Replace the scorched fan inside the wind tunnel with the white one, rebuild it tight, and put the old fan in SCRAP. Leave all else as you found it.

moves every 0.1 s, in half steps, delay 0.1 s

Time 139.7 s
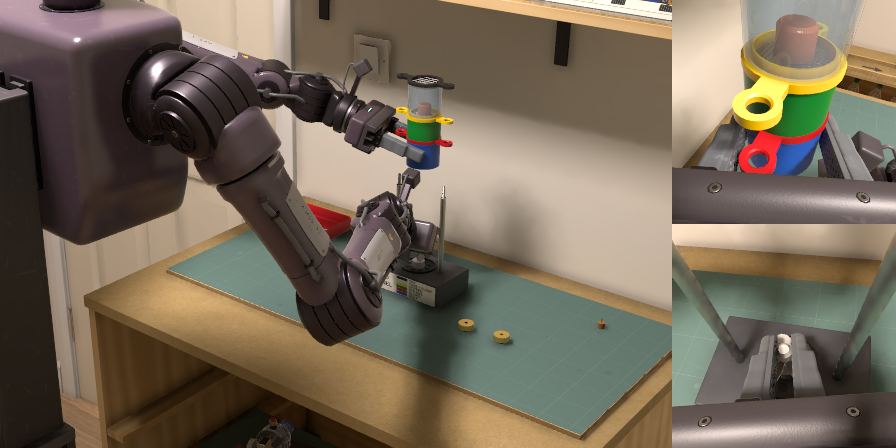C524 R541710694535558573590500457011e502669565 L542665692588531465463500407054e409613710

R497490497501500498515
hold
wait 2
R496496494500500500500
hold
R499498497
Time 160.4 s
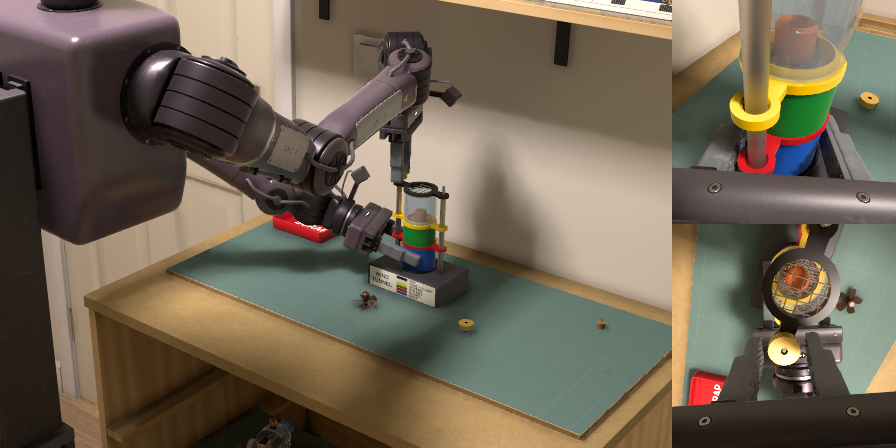C524 R532679700500600500477500403034e492641623 L542712692589531466464500407054e421644690

R497498497499394502500
R497498497499396502500
R497498497502396501500
R498498495502394501500
R498496495500394500500
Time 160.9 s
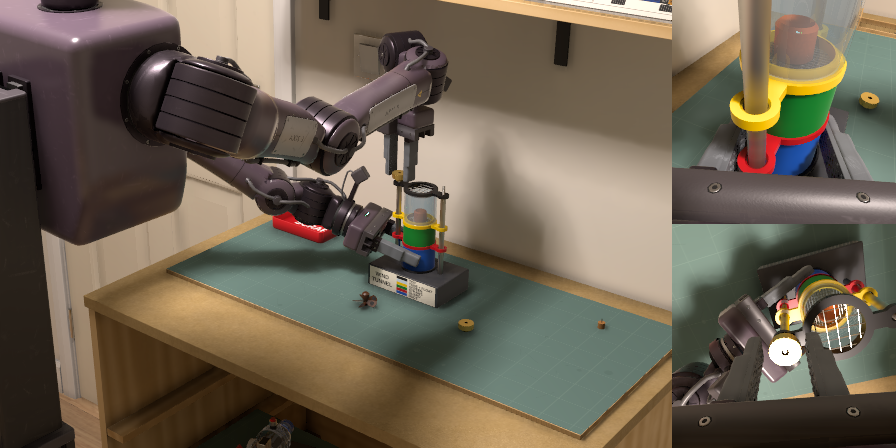C524 R531679700500600500578500438034e497632625 L542712692589531466464500407054e421644690

R498496495500394500500
R498498495500402500481e521462501
R498498495500436500500
hold
R496498494502532501500
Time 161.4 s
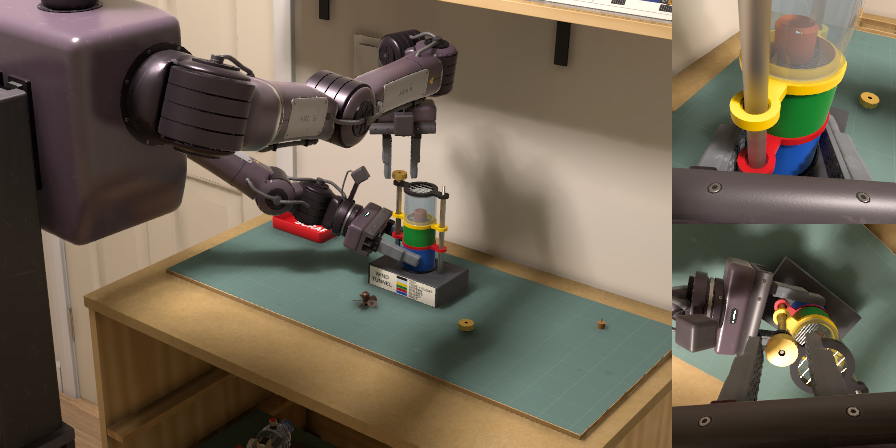C524 R532679701500600500600500503034e501624626 L542712692589531466464500407054e421644690

R496498494502580501500
R498498493500600500500e484534497
R498498495498606499500
R498498495500608500500
R498498495500606500500
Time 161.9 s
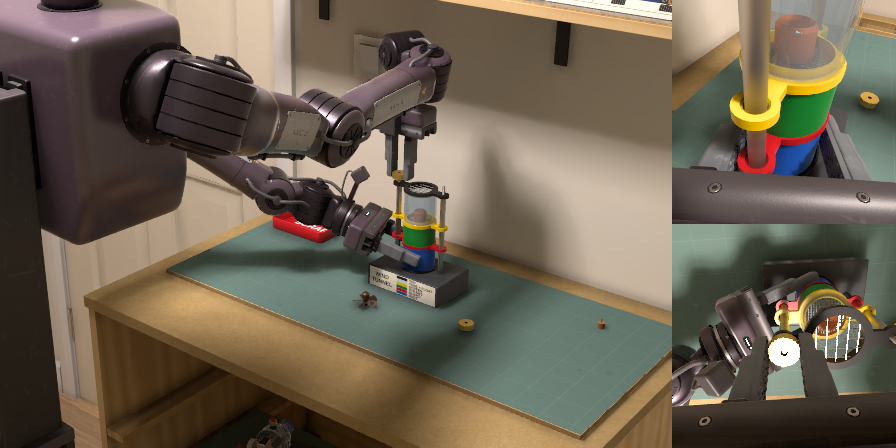C524 R532679700500600500572500430023e498631625 L542712692589531466464500407054e421644690

R498498495500604500500
R497498497500606500500
R497498497500606500500
R497498497500604500500
R496498499500604500500
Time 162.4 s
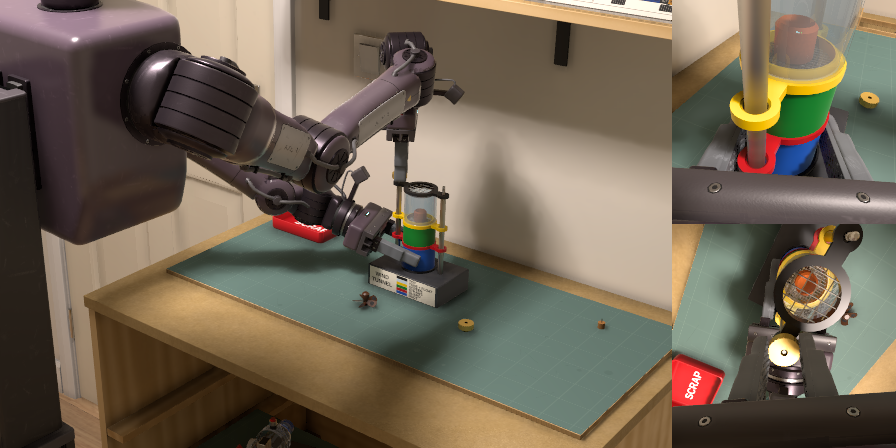C524 R532679700500600500477500403023e493640623 L542712692589531466464500407054e421644690

R496498499500598500510
R496498499500566500500
R496498499500522500500
R497498501500466500500
R498498499500420500500
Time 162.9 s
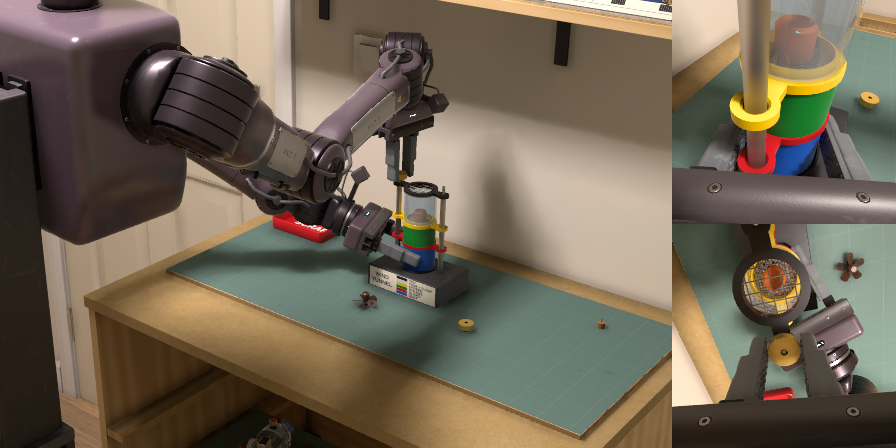C524 R531679700500600500429500429033e491644622 L542712692589531466464500407054e421644690

R499498497500400500500
R497498497500394500500
R497498497500394500500
R498498495500394500500
R499498496500394500500e523466506
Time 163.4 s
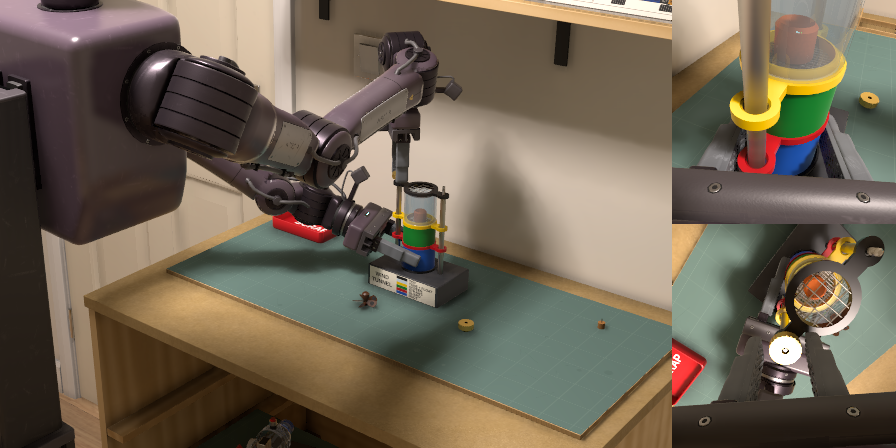C524 R531679700500600500518500402033e493639624 L542712692589531466464500407054e421644690

R499498497499396502500
R497498497499396502500
R498496495502396501500
R498498495502394501500e523462502
R498498493500402500482
